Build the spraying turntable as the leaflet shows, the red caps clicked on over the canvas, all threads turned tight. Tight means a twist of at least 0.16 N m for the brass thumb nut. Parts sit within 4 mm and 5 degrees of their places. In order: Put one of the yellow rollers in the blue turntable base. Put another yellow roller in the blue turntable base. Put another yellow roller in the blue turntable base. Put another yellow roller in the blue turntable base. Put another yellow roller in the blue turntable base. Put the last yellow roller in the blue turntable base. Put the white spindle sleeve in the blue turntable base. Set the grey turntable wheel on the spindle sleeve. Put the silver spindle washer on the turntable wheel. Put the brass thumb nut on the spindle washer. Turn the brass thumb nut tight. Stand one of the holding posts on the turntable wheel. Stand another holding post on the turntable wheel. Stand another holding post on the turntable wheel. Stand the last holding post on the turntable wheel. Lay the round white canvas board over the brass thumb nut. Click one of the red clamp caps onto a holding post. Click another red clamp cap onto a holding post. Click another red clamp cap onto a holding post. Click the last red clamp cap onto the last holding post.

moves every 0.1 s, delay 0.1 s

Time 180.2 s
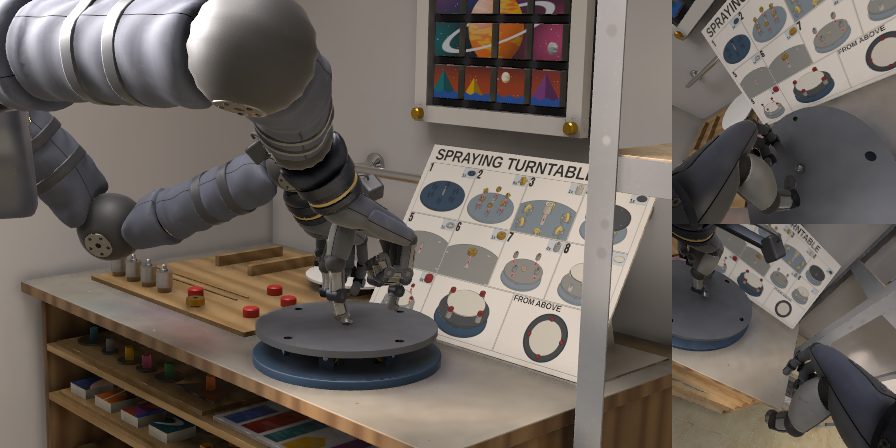C511 R507577543500600500582500558036t515512624i515581625m506544574r490540566l479539559e482506451 L501593613500600500450500413021t518478612i516426616m506457582r490460566l479461559e420572625

Lt499526503i506480501m499445526
Lt497514499i504491499m502465506
Lm502484499
hold
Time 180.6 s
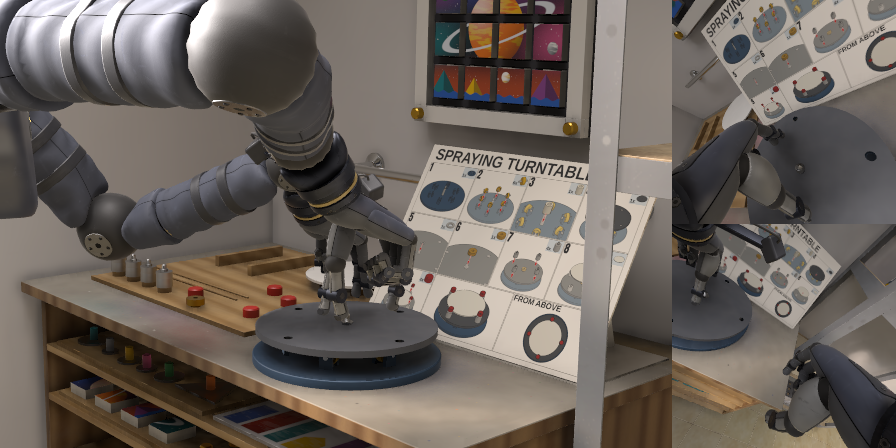C511 R507577543500600500582500558036t515512624i515581625m506544574r490540566l479539559e482506451 L501593613500600500450500413096t516511623i523396625m505398625r490460566l479461559e420572625

B500500499
B500500489
B500500474
B500500462
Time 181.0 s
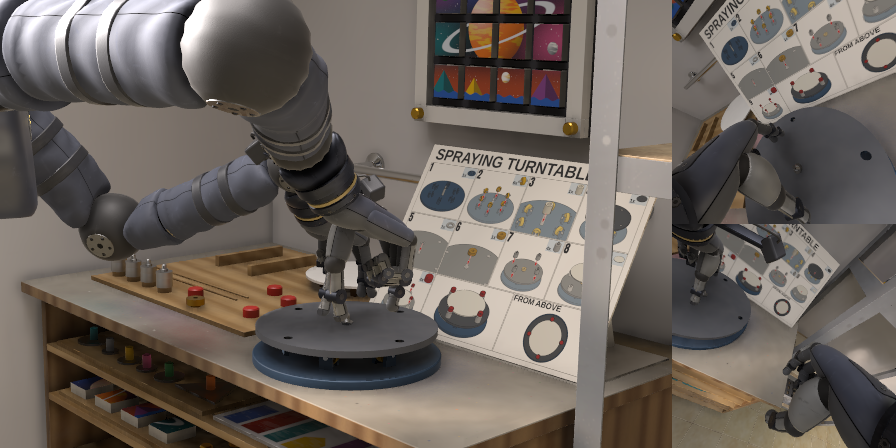C511 R507577540500600500583500556036t515512624i515581625m506544574r490540566l479539559e481506450 L503593610500600500448500414096t515512623i523394624m507394625r490460566l479461559e421572624

R500500498 B500500463
B500500476
hold
R500500503
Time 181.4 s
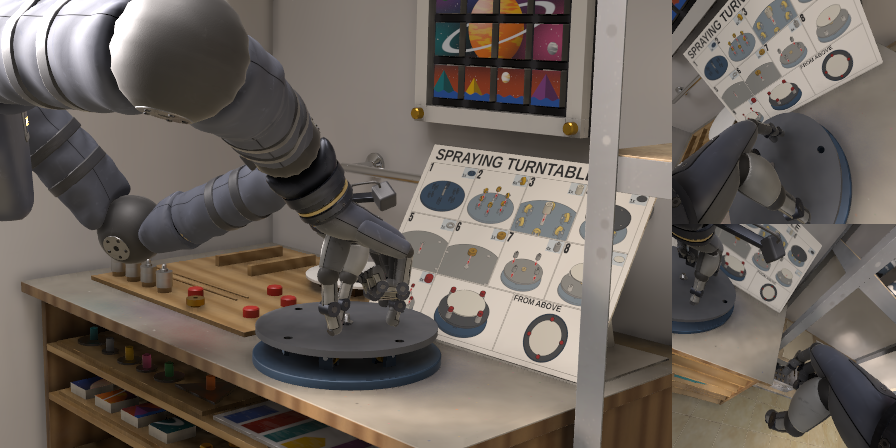C511 R505577528500600500588500548036t515512624i515581625m506544574r490540566l479539559e470506440 L508593598500600500441500420096t515512623i523394624m507394625r490460566l479461559e428572620

hold
hold
hold
hold
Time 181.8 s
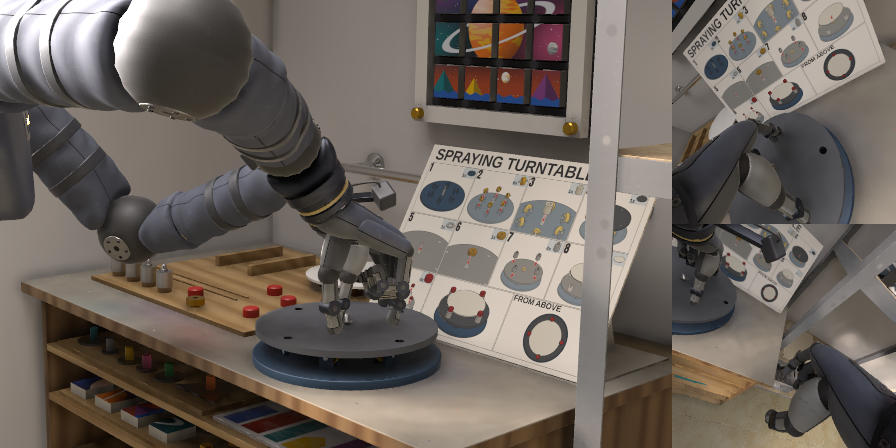C511 R506577529500600500587500548036t515512624i515581625m506544574r490540566l479539559e471506440 L508593599500600500441500419096t515512623i523394624m507394625r490460566l479461559e428572620

hold
hold
L495498505t500492501i500508501m500505500
L489497512t500484501i500516501m500513500
